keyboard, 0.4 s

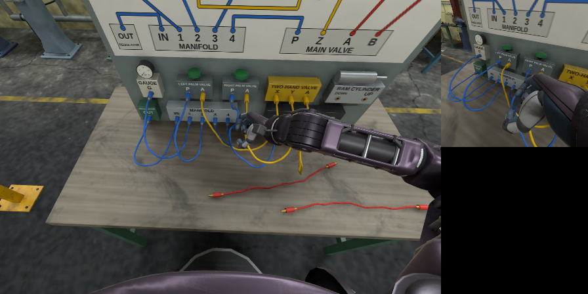R 46 422 320, -57 82 -2, -6 -3 100, 18, tips 14 18 91, 14 60 91, 5 37 62, -8 34 55, -18 33 50. Base. Head 2 56. Camera 1445, 0 83 56, 100 0 0

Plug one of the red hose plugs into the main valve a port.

> d3 w1 B 0 -2 0.0
